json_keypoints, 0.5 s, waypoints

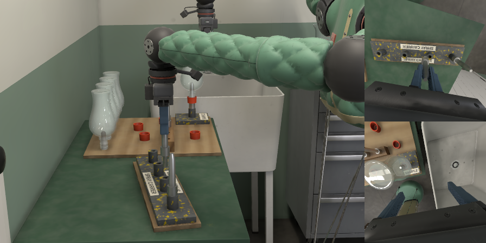R 525 -438 282, 0 0 -100, 0 -100 0, 110. L 699 333 187, 0 0 -100, 1 100 0, 15. Base. Camera 706 1569 553, -4 -96 -27, -100 5 -1
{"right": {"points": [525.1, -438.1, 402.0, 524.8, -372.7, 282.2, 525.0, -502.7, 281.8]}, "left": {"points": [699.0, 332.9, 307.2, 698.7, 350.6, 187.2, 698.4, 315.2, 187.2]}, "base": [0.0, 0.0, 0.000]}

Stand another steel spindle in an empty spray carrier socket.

{"right": {"points": [525.5, -438.2, 401.6, 525.1, -373.1, 281.6, 525.4, -503.1, 281.5]}, "left": {"points": [700.5, 353.8, 295.5, 700.4, 364.0, 175.5, 700.4, 343.6, 175.5]}, "base": [0.1, -0.7, 0.000]}
